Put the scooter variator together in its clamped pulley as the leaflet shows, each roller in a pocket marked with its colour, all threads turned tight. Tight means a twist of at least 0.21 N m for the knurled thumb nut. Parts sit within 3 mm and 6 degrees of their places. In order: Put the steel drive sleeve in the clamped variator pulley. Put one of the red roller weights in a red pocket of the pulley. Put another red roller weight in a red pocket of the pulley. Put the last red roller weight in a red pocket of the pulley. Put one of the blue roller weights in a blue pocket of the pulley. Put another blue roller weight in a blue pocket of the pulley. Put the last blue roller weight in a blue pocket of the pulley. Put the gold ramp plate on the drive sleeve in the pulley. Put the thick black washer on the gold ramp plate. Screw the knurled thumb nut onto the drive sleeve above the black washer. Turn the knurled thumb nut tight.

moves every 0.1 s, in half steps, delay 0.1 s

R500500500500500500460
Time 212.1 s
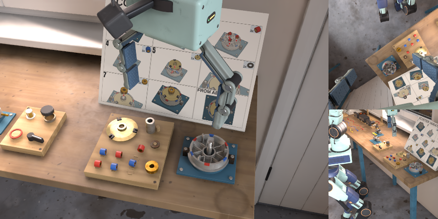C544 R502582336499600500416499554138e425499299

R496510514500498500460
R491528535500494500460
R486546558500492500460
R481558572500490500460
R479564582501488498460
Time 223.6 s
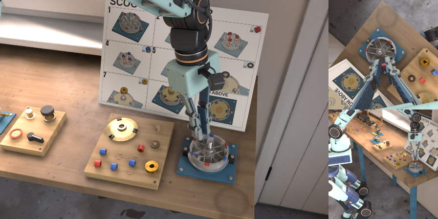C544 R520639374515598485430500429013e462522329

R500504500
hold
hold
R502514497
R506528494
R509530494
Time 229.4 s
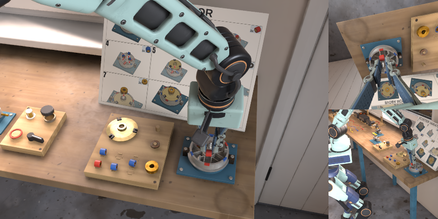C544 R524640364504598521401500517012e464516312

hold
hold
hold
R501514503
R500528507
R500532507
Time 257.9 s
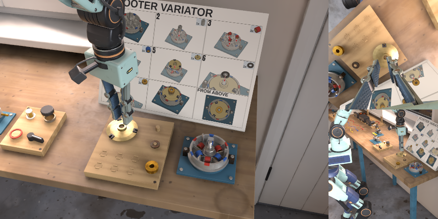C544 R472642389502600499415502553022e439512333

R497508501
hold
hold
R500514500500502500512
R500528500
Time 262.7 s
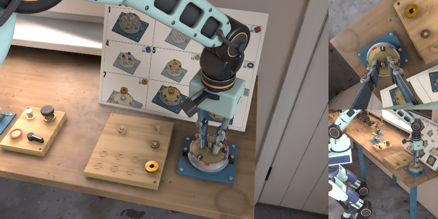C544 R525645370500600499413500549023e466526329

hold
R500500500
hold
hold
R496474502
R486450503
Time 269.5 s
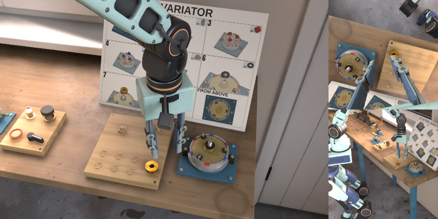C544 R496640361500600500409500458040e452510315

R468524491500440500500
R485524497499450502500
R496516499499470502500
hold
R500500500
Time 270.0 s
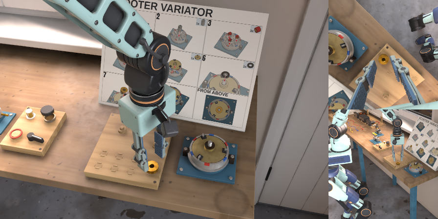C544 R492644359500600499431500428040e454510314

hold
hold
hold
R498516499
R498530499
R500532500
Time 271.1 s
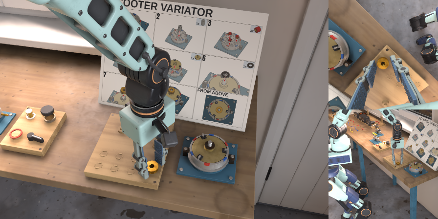C544 R492651359500600499430499428040e457513316

R500500500500500500460
hold
hold
hold
R500496500
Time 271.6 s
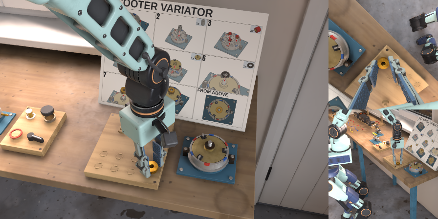C544 R492651359500600499430499428029e457513316

R502476501500494500500
R503450502500484500500
R516432506500464500500
R534430510500446500500
R563452520499432502500
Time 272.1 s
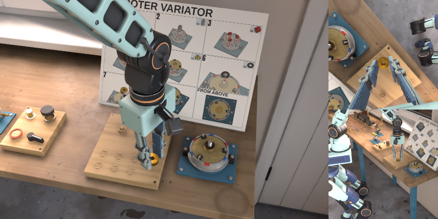C544 R493642359500600500441500419029e454510312

R585476528500424500500
R595494530500420500500
R591498529501420498500
R582502525501420498500
R569506522501424498500
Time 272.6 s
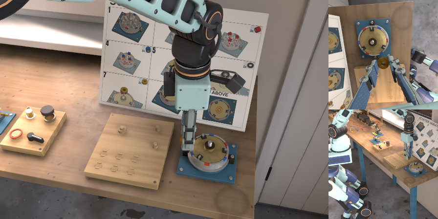C544 R514635366499600499507499400029e467518310

R547510517502432497500
R528514509502444497500
R512510503501468498500
hold
hold
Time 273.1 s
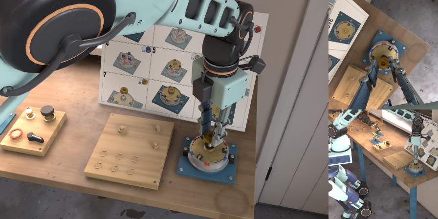C544 R525637370499600499558500419029e477527309

hold
R501506498
R499512497
R499514497
R500512500
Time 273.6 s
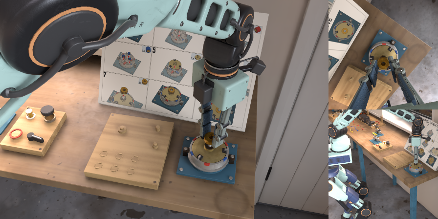C544 R526638370499600499558500419029e477528309

R500508500
hold
hold
R500504500500548500500
R498504499500596500500
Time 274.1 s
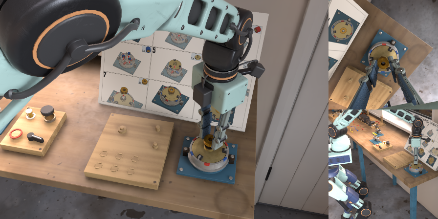C544 R526640370500600499555500417029e478528310

R498504499500616500500
R498504499500618500500
R498504499499618502500
R500504500499618502500
R500504500500618500500
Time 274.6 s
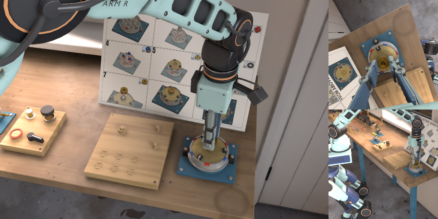C544 R526640370500600500454499411029e473525316

R500504500498618499500
R500506500499616502500
R500506500500618500500
R501506498500618500500
R501506498498618499500
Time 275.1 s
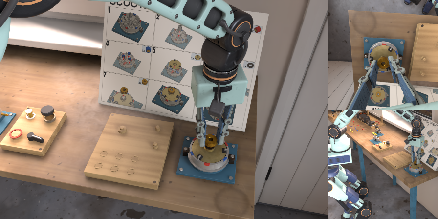C544 R525640370500600500400500500029e467524324

R501506498498618499500
R501506498500620500500
R502506497500618500500
R502506497498618499500
R502506497498618499500
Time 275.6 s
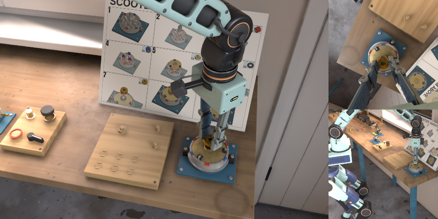C544 R525640370500600500454500589029e462524332

R503506495498618499500
R503506495498618499500
R503506492498618499500
R503506492498618499500
R503506492498618499500
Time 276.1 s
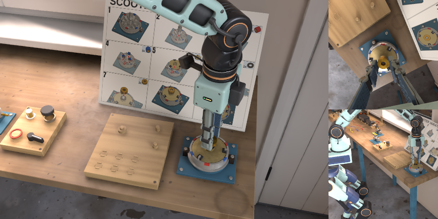C544 R525639371499600500566500575029e456526341

R503506492498618499500
R502506489497620498500
R502506489497620498500
R502508489497618498500
R501508488497618498500
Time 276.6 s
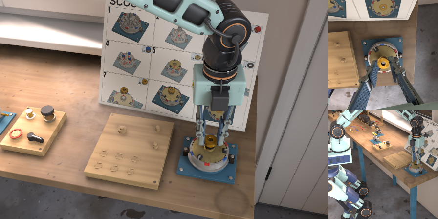C544 R525639371500600500599500487029e452529347

R501508491497616498500
R503508492498618499500
R504508491498612499500
R504506491496572499500
hold
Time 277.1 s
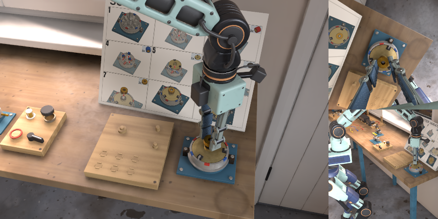C544 R525639371500600501541501409028e447533355

hold
hold
R504506491497502498510
R504506491498502499508
R503506492
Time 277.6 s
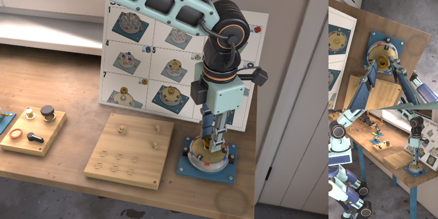C544 R525640370500600500536500407036e447534356

hold
R499502497498474499500
R499500497497426501500
R499500497497394501500
R501500498499382502500
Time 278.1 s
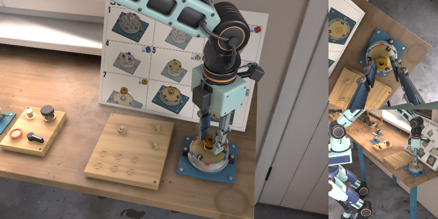C544 R525640370500600499566499425037e448533354

R500498500501382503500
R501498503502384501500
R501498503502382501500
R500500500499382502500
R500500500499384502500
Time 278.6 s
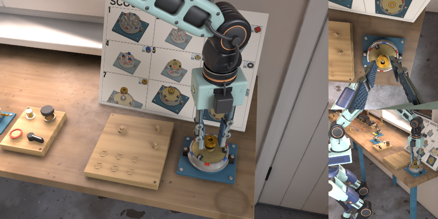C544 R526640369500600499597500525036e453528346

R499500502501384503500
R501498503502384501500
R502500501502382501500
R500500500499382502500
R500500500499382502500
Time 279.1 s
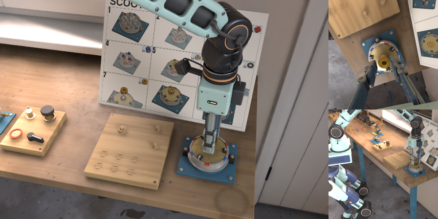C544 R526640369500600499522501598036e458525338

R499498502500382500500
R500498500502382501500
R499500502499384502500
R502500501499382502500
R499500502500382500500
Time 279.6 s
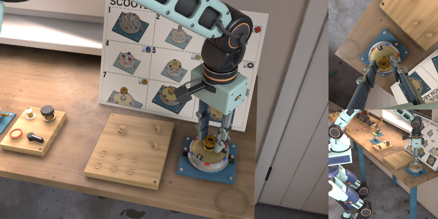C544 R526640370500600499422501563036e463524330

R500500500502384501500
R499498502500382500500
R500500500500382500500
R500500500500384500500
R500500500499384502500
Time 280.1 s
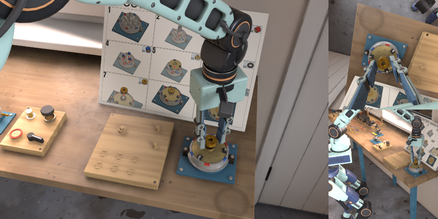C544 R525640370500600499409500459036e468524322

R499500502500382500500
R499500502500384500500
R500500500500382500500
R502498501500382500500
R500500500500382500500
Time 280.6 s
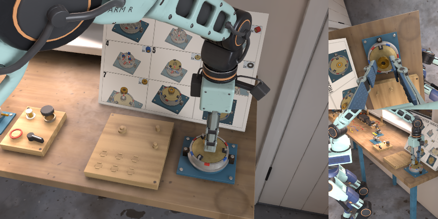C544 R525640370500600499506499400036e475527313

R500500500500382500500
R500500500500408500500
R500500500500456500500
hold
hold
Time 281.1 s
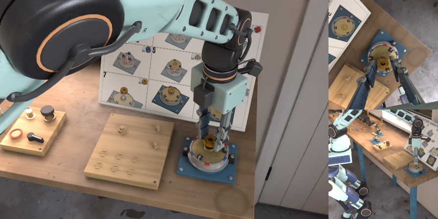C544 R525640369500600499565499424036e478529309

hold
R500500500500500500463
hold
hold
hold
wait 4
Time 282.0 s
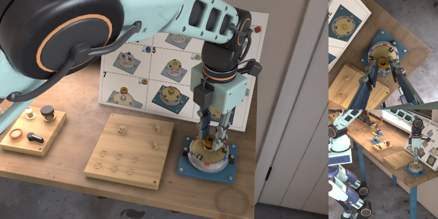C544 R525640370500600499565499424029e478529309

R500500500500526500500
R500500500500574500500
R500500500500606500500
R500500500500616500500
R500500500500616500500
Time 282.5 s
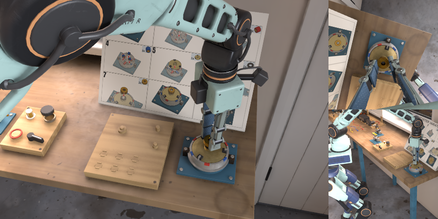C544 R525640370500600499523499403029e476527313

R500500500500618500500
R500500500500616500500
R500500500500616500500
R500500500500618500500
R500500500498618499500
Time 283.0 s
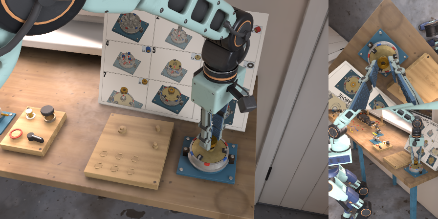C544 R525640370499600499424499435029e471525320

R500500500498618499500
R500502500501616498500
R500502500501616498500
R500502500498616499500
R500502500498616499500
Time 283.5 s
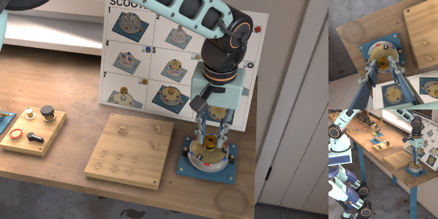C544 R525640370500600500408500539029e465524327

R500502500498616499500
R500502500498616499500
R500502500498616499500
R500502500498618499500
R500502500498618499500
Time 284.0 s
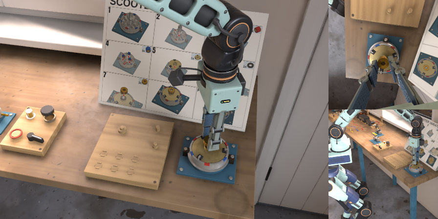C544 R525640370499600499492501600029e460525335

R501502498499618497500
R501502498499616497500
R501502498498618499500
R499502497498618499500
R499502497499616497500
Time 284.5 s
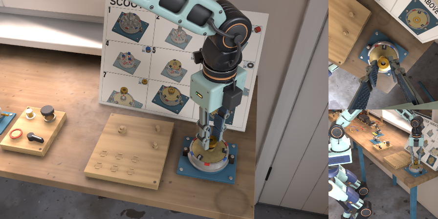C544 R525640371499600499586501552029e455527343

R499502497499616497500
R499502497498618499500
R499502497498620499500
R499502497497618498500
R499502497497618498500
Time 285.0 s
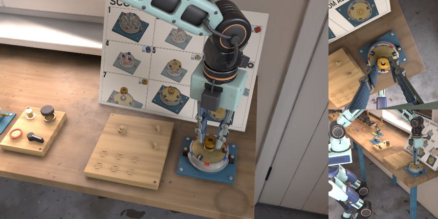C544 R525640371499600500578500438029e449532353

R499500497498590499500
R499500497498544499500
hold
hold
R499500497498498499510
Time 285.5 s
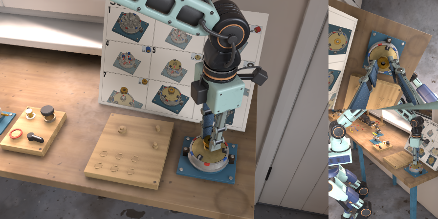C544 R525640371500600500537500407029e447534356

R499500497498498499508
hold
hold
R500500500499492502500
R500500500499452502500
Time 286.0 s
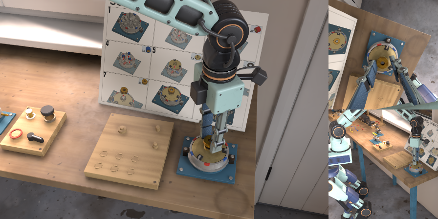C544 R525640371500600499537499407037e447534356

R500502500499408502500
R499500502502386501500
R502500501502382501500
R500500500501382503500
R499500502499384502500
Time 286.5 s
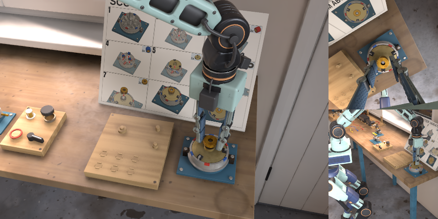C544 R525640370500600499592500462037e450530350

R500500500500382500500
R500498500502382501500
R500500500501382503500
R502500501499384502500
R500500500499384502500
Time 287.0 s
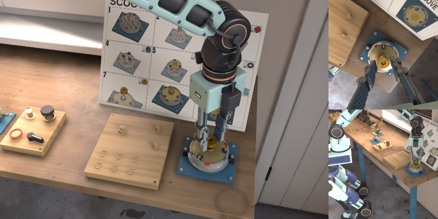C544 R525640370500600499576501565037e456526342

R500500500501382503500
R500498500502382501500
R500500500500382500500
R500500500500382500500
R500500500499384502500
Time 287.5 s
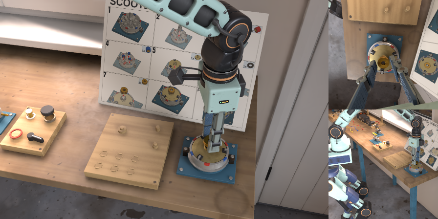C544 R525640370500600499476501597037e461524334

R500500500499384502500
R499500502500382500500
R500500500500384500500
R500500500499384502500
R500500500499382502500
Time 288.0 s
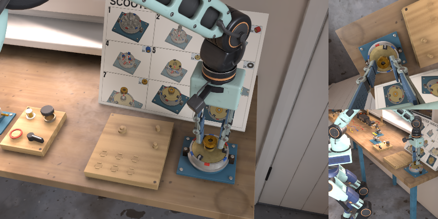C544 R525640370500600499401501512037e467524325

R500500500502382501500
R500500500502382501500
R500500500500384500500
R500500500500384500500
R500500500500384500500
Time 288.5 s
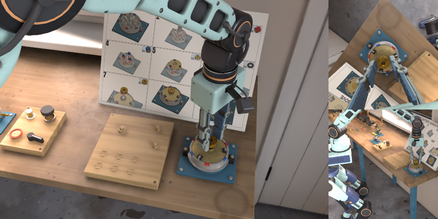C544 R525640370500600499436499423037e471525319

R500500500500382500500
R500500500500382500500
R500500500500384500500
R500500500500390500500
R500500500500432500500
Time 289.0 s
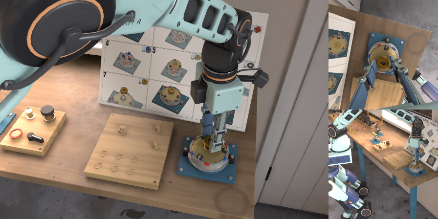C544 R526641370500600499540499408037e477528311

hold
hold
hold
R500500500500500500463
hold
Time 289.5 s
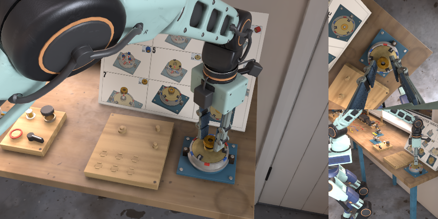C544 R526641370500600499565499424037e479529309

hold
hold
hold
hold
R500500500500526500500
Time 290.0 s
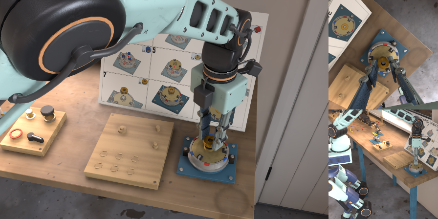C544 R525641370500600499565499424029e479529309

R500500500500574500500
R500500500500606500500
R500502500500614500500
R500502500500618500500
R500502500500616500500
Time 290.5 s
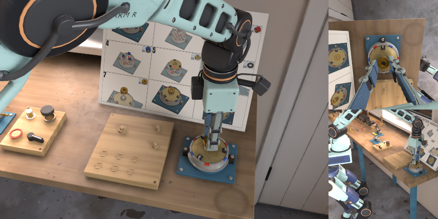C544 R526640370500600499492499400029e475527314

R499502502500618500500
R499502502500618500500
R499502502500618500500
R501502503500616500500
R501502503500616500500
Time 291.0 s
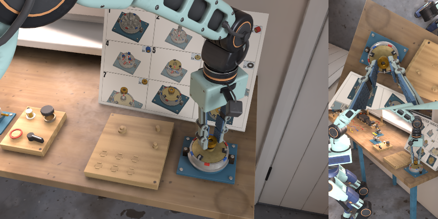C544 R525640370499600499407499463029e470525322

R501502503501618498500
R501502503499616497500
R501502503498616499500
R502502501500618500500
R502502501501618498500
